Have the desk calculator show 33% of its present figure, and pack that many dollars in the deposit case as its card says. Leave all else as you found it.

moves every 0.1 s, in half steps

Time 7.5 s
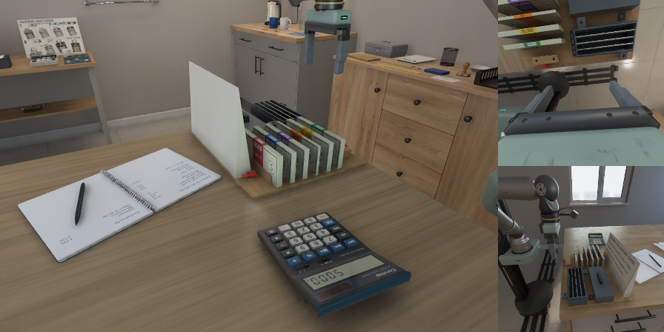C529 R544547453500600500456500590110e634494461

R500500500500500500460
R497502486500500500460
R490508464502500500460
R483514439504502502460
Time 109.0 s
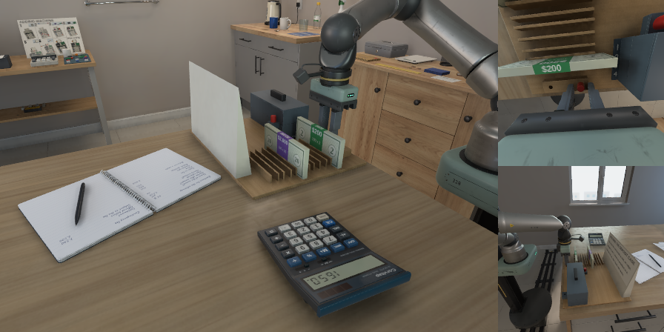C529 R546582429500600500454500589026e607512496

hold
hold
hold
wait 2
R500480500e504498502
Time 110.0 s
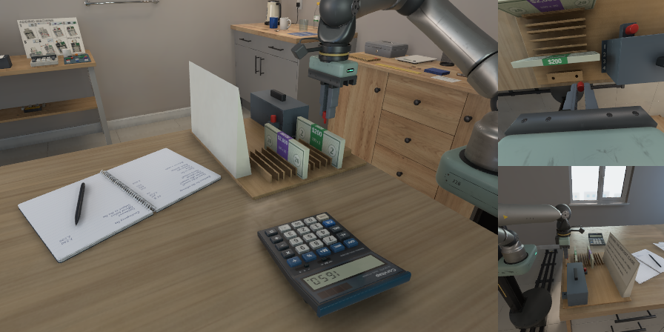C529 R544568433500600500454500589012e609509495

R467454573e519500515
R462468584e515510517
R460480588e511514517
R460488590e505516514
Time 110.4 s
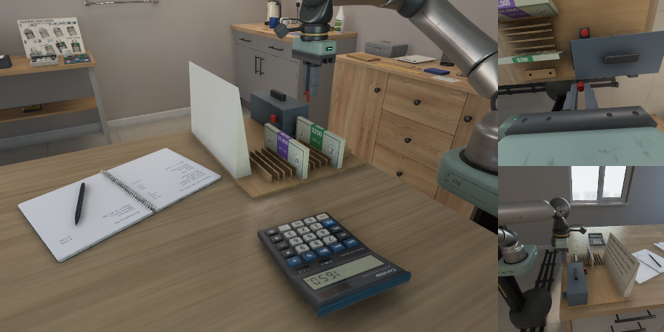C529 R537562449501600499454501589012e613510499

R460494590e501518514
R458504592e497522514
R458514590e493524512
R462526582e489528512
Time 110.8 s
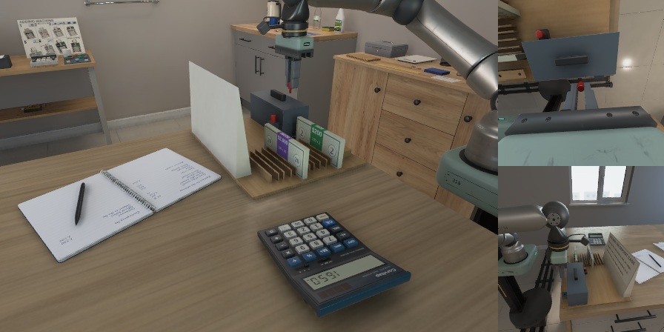C529 R527563472501600499454501589012e612515502

R469536571
R478538545
R489534522
R496522508
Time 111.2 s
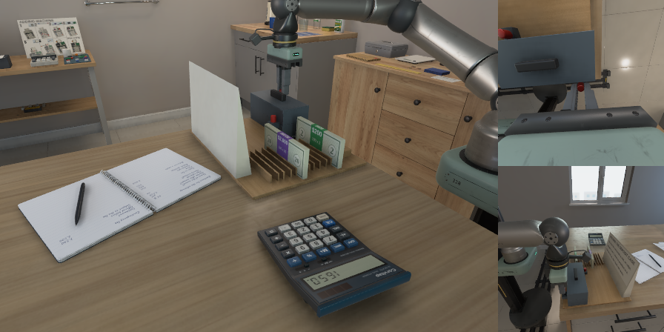C529 R523571481501600500454500589012e610520504

R500508502
hold
R500500498
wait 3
R500502500
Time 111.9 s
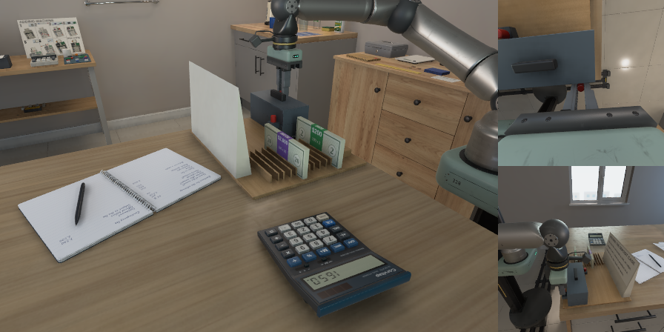C529 R523571481500600500454500589012e610521504

R500504498
R500508498
R500510500
R500512500
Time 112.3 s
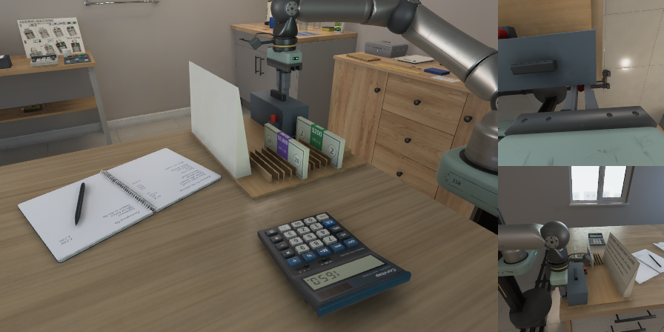C529 R523573480500600500454500589012e610521504

R500514500
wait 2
R500500500
hold
R500502500
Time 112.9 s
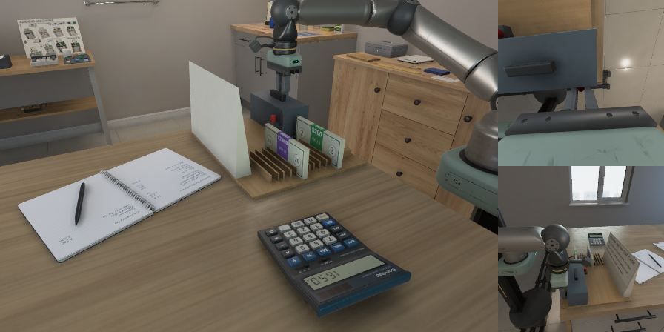C529 R523575480500600500454500589012e610522505

R500508500
R500514500
R500518500
R500524500
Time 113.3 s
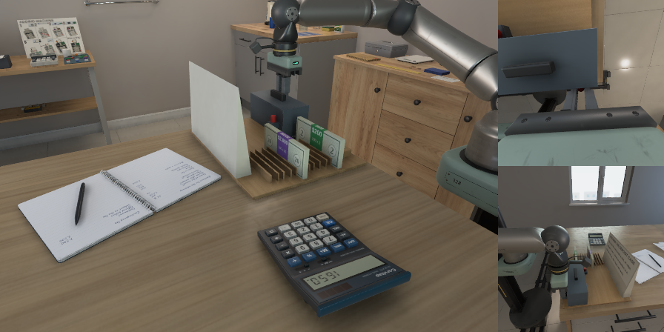C529 R523576480500600500454500589012e610522505

R500526500
hold
R500514500
R500506500
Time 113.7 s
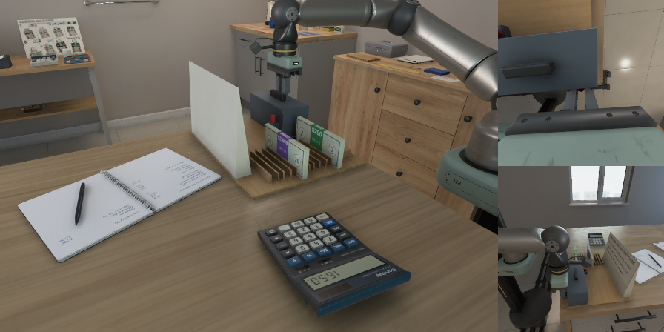C529 R523576480500600500454500589012e610522505

R500500500
R500496500
hold
R500494500
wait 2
R500496500500500500514
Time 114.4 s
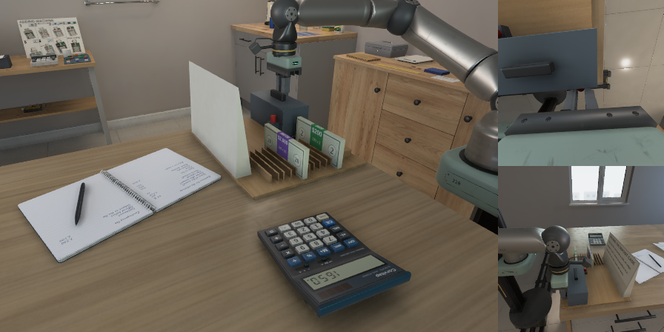C529 R523576480501600500454500589015e610522505

hold
hold
R500500500
R500490500
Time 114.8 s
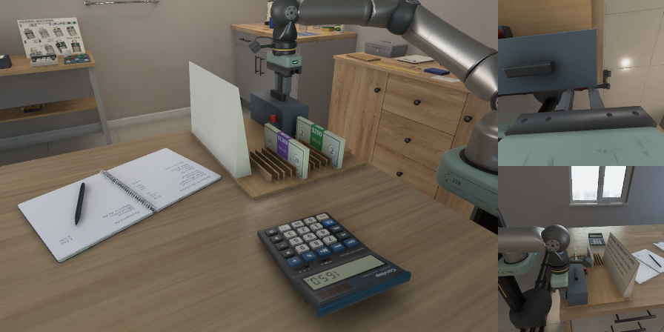C529 R523575480501600500454500589026e610522504

R500470500
R502444500500500500540e502484492
R506420502500500500540
R512408507500500500540
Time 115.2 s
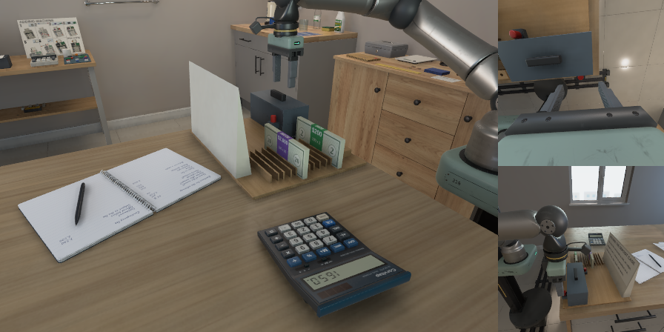C529 R524561481500600500454500589078e610518502

R520408511500500500540
R523424513500500500532
R520448511
R512470505
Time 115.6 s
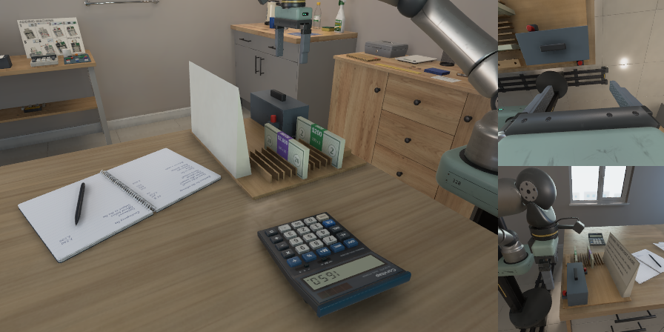C529 R528546483500600500454500589110e614510500

R504488502
R502498500
hold
hold
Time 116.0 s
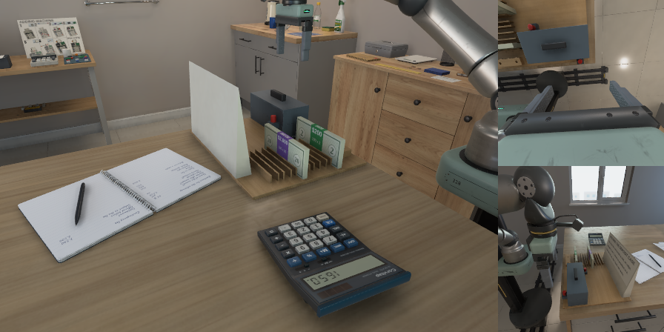C529 R529545483500600500454500589110e615509499

hold
hold
hold
hold
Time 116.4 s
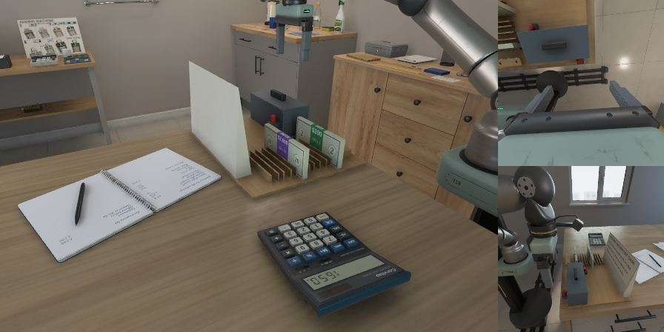C529 R529545483500600500454500589110e615509499

done
